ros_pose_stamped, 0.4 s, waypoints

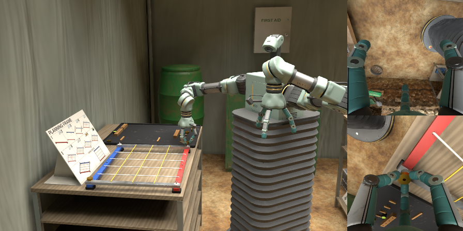R 392 -290 68, 0 0 -100, 88 -48 0, 20, tips 0 -20 146, 16 8 146, -15 8 146. L 382 416 327, 0 0 -100, 0 -100 0, 142, tips 0 82 147, 71 -41 147, -71 -41 147. Base. Camera 1287 1457 743, -41 -88 -26, -90 43 -2
right_pose: {position: {x: 0.3921, y: -0.2899, z: 0.0679}, orientation: {x: -0.859, y: -0.512, z: 0.000, w: 0.000}}
right_gripper: {position: 0.0202}
right_thumb: {thumb_x: 0.0000, thumb_y: -0.0195, thumb_z: 0.1460}
right_index: {index_x: 0.0155, index_y: 0.0082, index_z: 0.1457}
right_middle: {middle_x: -0.0154, middle_y: 0.0077, middle_z: 0.1459}
left_pose: {position: {x: 0.3825, y: 0.4165, z: 0.3274}, orientation: {x: 1.000, y: 0.000, z: -0.001, w: 0.001}}
left_gripper: {position: 0.1421}
left_thumb: {thumb_x: 0.0000, thumb_y: 0.0820, thumb_z: 0.1466}
left_index: {index_x: 0.0711, index_y: -0.0411, index_z: 0.1465}
left_middle: {middle_x: -0.0711, middle_y: -0.0410, middle_z: 0.1465}
base: {forward: 0.0000, left: 0.0000, turn_left: 0.000}

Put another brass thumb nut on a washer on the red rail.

right_pose: {position: {x: 0.3922, y: -0.2889, z: 0.0589}, orientation: {x: -0.643, y: -0.766, z: 0.002, w: 0.001}}
right_gripper: {position: 0.0056}
right_thumb: {thumb_x: 0.0000, thumb_y: 0.0020, thumb_z: 0.1342}
right_index: {index_x: -0.0074, index_y: -0.0062, index_z: 0.1300}
right_middle: {middle_x: 0.0071, middle_y: -0.0095, middle_z: 0.1299}
left_pose: {position: {x: 0.3824, y: 0.4166, z: 0.3274}, orientation: {x: 1.000, y: 0.000, z: -0.001, w: 0.000}}
base: {forward: -0.0001, left: 0.0000, turn_left: 0.000}
